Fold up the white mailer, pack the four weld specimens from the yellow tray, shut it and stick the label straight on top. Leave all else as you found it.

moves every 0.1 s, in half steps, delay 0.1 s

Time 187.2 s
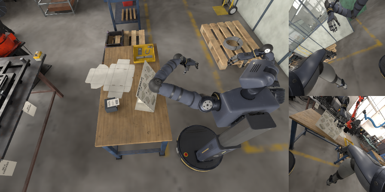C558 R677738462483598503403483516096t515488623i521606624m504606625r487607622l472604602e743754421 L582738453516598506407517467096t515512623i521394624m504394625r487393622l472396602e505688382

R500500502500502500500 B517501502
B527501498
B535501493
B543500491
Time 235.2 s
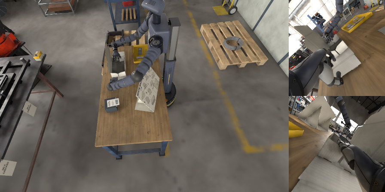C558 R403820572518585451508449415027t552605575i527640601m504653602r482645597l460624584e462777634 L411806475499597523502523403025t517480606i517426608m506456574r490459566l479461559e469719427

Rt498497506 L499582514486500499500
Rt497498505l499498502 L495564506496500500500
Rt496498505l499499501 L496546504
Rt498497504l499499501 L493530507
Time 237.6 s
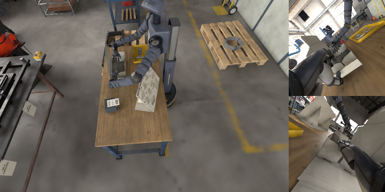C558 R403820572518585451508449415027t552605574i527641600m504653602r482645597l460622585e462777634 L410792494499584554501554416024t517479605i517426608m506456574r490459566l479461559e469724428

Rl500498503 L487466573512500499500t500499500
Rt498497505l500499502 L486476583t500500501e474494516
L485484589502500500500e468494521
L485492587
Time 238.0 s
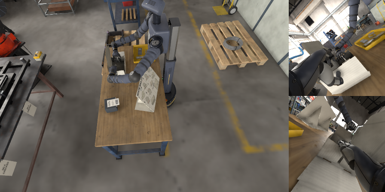C558 R403820572518585451509449415027t550605575i527641600m504653602r482645597l460623585e462777634 L408786509499581558501558419024t517479606i517426608m506456574r490459566l479461559e465723430

Rt500498505l499499501 L484498579t499501501
Rt501497505l499498502 L490500543
Rt499498504 L497494472496498500500
Rt498497504l499499501 L502482420490498499500t500501500
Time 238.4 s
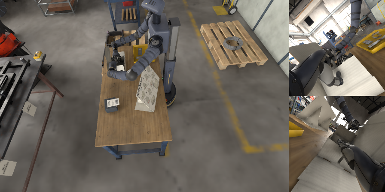C558 R403820572518585450509448415027t551605574i527641600m504653602r482645597l460623585e462777634 L407784519499582557501557418025t516480607i517426608m506456574r490459566l479461559e461722433

Rt497498505l500498502 L504464420480500498500
Rt497498505 L503464432478502498500
L498486421486502499500
Rl500498502 L498512403
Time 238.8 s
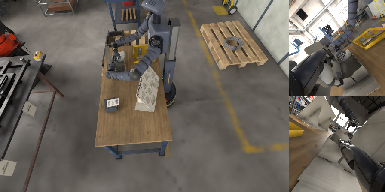C558 R403820572518585450508448415026t550606574i527641600m504653602r482645597l460623585e462777634 L409778501499588547501547412025t517481606i517426608m506456574r490459566l479461559e469714427

Rt498498505 L497528391504500498500e525510486
L497536391510500499500e515518493
Rt499497505l500498502 L497536393510500499500
Rl499499502 L497532407508500499500
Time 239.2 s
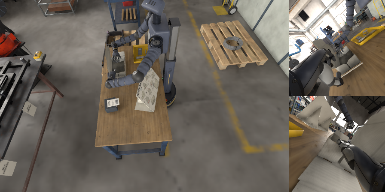C558 R403820572518585451508449415027t552605574i527641600m504653602r482645597l460622586e462777634 L409783480499586551502551414025t517481606i517426608m506456574r490459566l479461559e473716425

Rl499499501 L496524435506500499500
Rt500496505 L495516465
Rt500497505l500499502 L493508489
Rt501496505 L494504499500502500500
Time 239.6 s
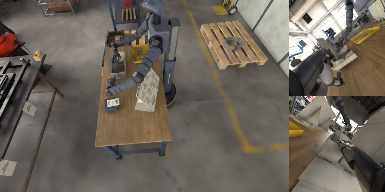C558 R403820572518585451508449415027t551605574i527641600m504653602r482645597l460623585e462777634 L409787467499584554502554416025t517481606i517426608m506456574r490459566l479461559e472721425

hold
Rt500497505
Rt500498504l500497503
Rt499498504
Li500499501
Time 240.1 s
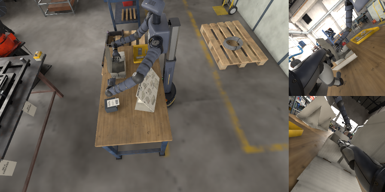C558 R403820572518585451509449415027t552605575i527641600m504653602r482645597l460623585e462777634 L410787467499584554501554416025t517481606i517426608m506456574r490459566l479461559e472721425

Rt497498504l499499501 L494502501t500503506i499494508m499500508r500501503
Rt499498504 Lt503512515i500483516m498491529r500502518l501503510
Lt500523517i502474515m498464547r498481546l500495533
Lt500526510i504480508m498441541r495452552l496466547
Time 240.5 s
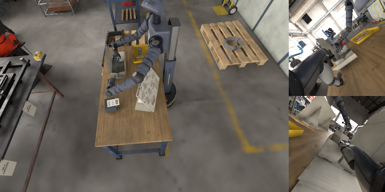C558 R403820572518585451508449415027t550605574i527641600m504653602r482645597l460623585e462777634 L409787467499584554501554416033t517485613i516418617m506456585r490461571l479462561e472721425

Lt497518502i505491501m500454522r498439536l491437533
Li503496499m500473503r500451510l494443510
Lt498504499m500488499r501479499l498472497
Rt499497505 Lr500490498l500489494
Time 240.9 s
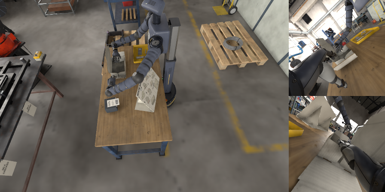C558 R403820572518585451509449415027t551606574i527641600m504653602r482645597l460623585e462777634 L409787467499584554501554416096t516510623i521396625m504400626r487400623l472403606e472721425

Lr500495499
Rl500499501 Li500499500
Ll500499500
Lt500498500i500503501r500503500l500501501
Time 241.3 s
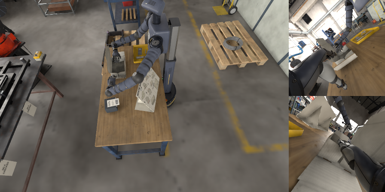C558 R403820572518585451508449415027t551606574i527641600m504653602r482645597l460623585e462777634 L409787467499584554501554416096t515512623i521394624m504394625r487393622l472396602e472721425

L494504501t500491502i500507502m500503500r500503500
L494506503t500495501i500504501m500505500r500505500l500503502
Lm500505500
Ri500500499 L494504503t500489502i500499500m500502501r500504500l500503502
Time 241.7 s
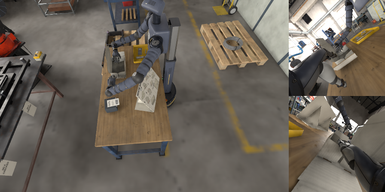C558 R403820572518585451508449415027t551605574i527641600m504653602r482645597l460623585e462777634 L409788468499584554501554416091t515506624i521403627m504397625r488398622l472398604e472721425

Lt500498500i500494498m500502500r500501500l500501500
L494504503t500497500i500497499m500505500r500505500l500503502
Ri500504495l499498502 Li500498499m500504500l500502501
L496506504t500497500i500505499m500505500r500505500l500504502
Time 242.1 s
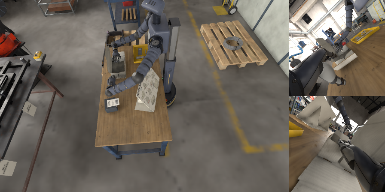C558 R403820572518585451508449415026t551605574i526639602m504653602r482645597l460623585e462777634 L409788468499584554501554416086t515502625i521402627m504400625r488400622l472401605e472721426

Lt500497500m500505500r500504500l500501500
Rl500498503 L494504501t500496500i501504499r500505500l500502501
L494504503t500497500i501500499m500505500r500505500l500503502
Rl500498502 Lt500497500i500502500m500505500r500505500l500507503
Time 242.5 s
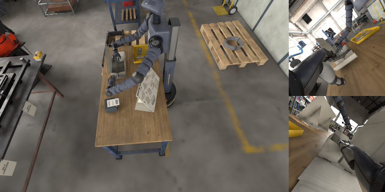C558 R403820572518585451508449415026t551605574i526640601m504653602r482645597l460623585e462777634 L409788468499584554501554416077t515499625i521408626m504406625r488407622l472404606e472721426

Rl500499502 L494506503t500497500m500505500r500504500l501504501
Lt500497500i500503500m500505500r500505500l500505501
Lt500497500m500505500r500504500l500503500
Rl500497503 L494504503t500497500i500509500m500505500r500505500l499502500
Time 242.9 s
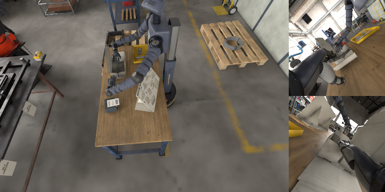C558 R403820572518585451509449415027t551605574i526641601m504653602r482645597l460624584e462777634 L409789469499584554501554416069t515495625i521410626m504413625r488414622l473414610e471722426

Rl500496504 Lt500497500m500505500r500504500l499499499
Rt499498504 L494518503t500497500i500503500m500504500r500504500l499498498
Rl499499501 L496548504t500497500i500503500
Rl499500500 L495572508t500496500l500496498
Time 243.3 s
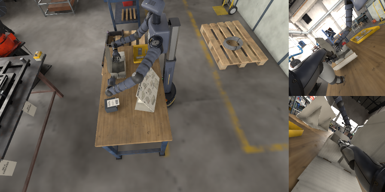C558 R403820572518585451508449415026t551605574i526641601m504653602r482645597l461621587e462777634 L409791469499584554501554416059t515492625i521417626m504419626r488418622l473416610e470724427

Rl499500500 L492582515t500496500l500494499
L491562527r500499500l500501500
L490514541502498500500t500499500i500499500m500499500l500504500
Rl499499501 L489474551506498501500t500503500i500496500m500496500r500496500l500501500e503480494
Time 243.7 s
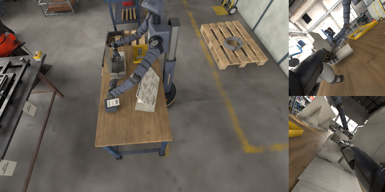C558 R403820572518585451508449415026t551606574i526641601m504653602r482645597l460623585e462777634 L409805473499584555501555416054t515488625i521420626m504419626r488419622l472412609e466731431

L490460557510498499500
L490464563516496500500t500506500i500494500m500494500r500494500l500494500
L489476567520492500500m500495500
L489486571520492500500t500506500i500494500m500493500r500494500l501498500
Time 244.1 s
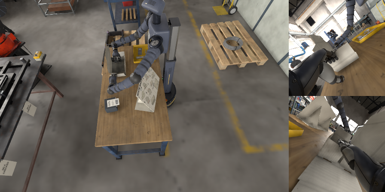C558 R403820572518585451508449415026t551606574i526641601m504653602r482645597l460623584e462777634 L407797487497578563503563422063t515492625i521414626m504415626r488414622l472410609e467729430

Rl500498502 L489492573516494502500m500493500l500498499
L488500575510494501500t500502500i500498500r500498500l500499500
L488510575506494501500m500499500
Rl500498503 L489522569504496500500t500501500i500498500m500499500r500502500l499500500e478520522
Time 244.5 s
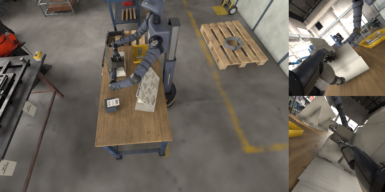C558 R403820572518585451508449415026t551606574i526641601m504653602r482645597l460623585e462777634 L406795504493571570507570429072t515496625i521410626m504408625r488409622l473409609e465733432

L488530559506498501500t500492500i500502500m500502500l500501500
L489534545502500498500t501479499i500508500m500505500r500504500l500502501
Rl500498502 L493534531486500497500t502465495i500517499m500510499
L494528521472500497500t502466492i500520498m500513499r500505500l500504500
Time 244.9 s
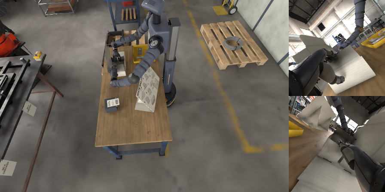C558 R403820572518585451509449415026t551606574i526641601m504653602r482645597l460623585e462777634 L405799514492569572507572431062t515488625i521413626m504410625r488411622l472410609e462737437

L494524516466500497500t499510500i500501499m500504500
L494520520468500495500t499507501i500501500r500506500l500504500
Rl501499502 L494522521468502495500t499515502i500498500m500499501r500504500l500503500
L493522511468502495500t500503501m500500501r500501500l500502500
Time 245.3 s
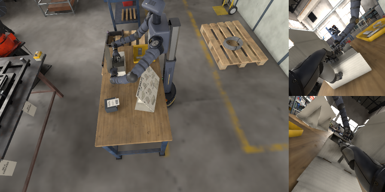C558 R403820572518585451508449415026t551606574i526641600m504653602r482645597l460622585e462777634 L405804516494583555509556417048t515482624i521420625m504418625r488417622l472415609e459731437

L494522503468500495500t501490499i500503500m500501500r500505500l500506500
Rl500499501 L496520500468500497500t501489499i500504500m500502500
Rl500498502 L496518500470500497500i500505500
Rt499497505l499498502 L494516501474500495500i500506500l500502500
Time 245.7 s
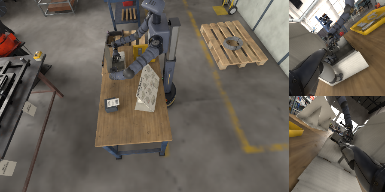C558 R403820572518585451509449415027t551605574i526641600m504653602r482645597l461623585e462777634 L404808517496595532510533406046t515480624i521420625m504419625r488422622l472421609e452720441

Lm500502500l500502500
L494508499494500499500t500496500i500505500r500502500
Lm500502500r500501500l500502500
Lt500495500
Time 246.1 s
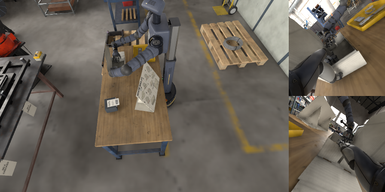C558 R403820572518585451508449415027t551605574i526641600m504653602r482645597l460623585e462777634 L404809517497597524510524403042t515478624i521423625m504421625r488424622l472423609e449717443

Li500505500m500502500r500501500l500502500
Li500505499
L496508500496500498500t500495499i500506499m500502500l500502500
L496512500486500497500t500494499m500502500r500501500
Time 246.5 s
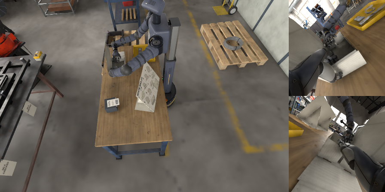C558 R403820572518585451508449415027t551605574i526641600m504653602r482645597l460623585e462777634 L404809517497597523510523403039t515478624i521424625m504423625r488425622l472425609e449717443

L496514500480500496500t500493499
L496512500480500496500t500494499i500505499m500502499r500501500l500501500
L494510499482500498500t501493499i500505500r500502500e482478522
L494510497482500498500t501492499i500506500m500502500l500502500e484480522
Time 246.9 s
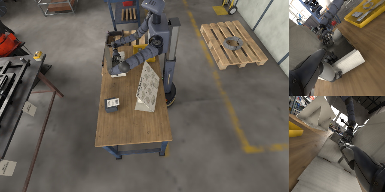C558 R403820572518585451508449415027t551605574i526641600m504653602r482645597l460623585e462777634 L405810516499599512511512401034t515474624i521427625m504425625r488426622l472426609e445711448

L494510495486500497500t501491498m500502500e486482521
L496508498496500498500t500491498i499507499m500503500r500502500l500502500e500500500
L496506498506500501500t500490498i499507499m500504500l501502500e512520481
L496506496512500501500t501490498i500508499r500502500e523530470
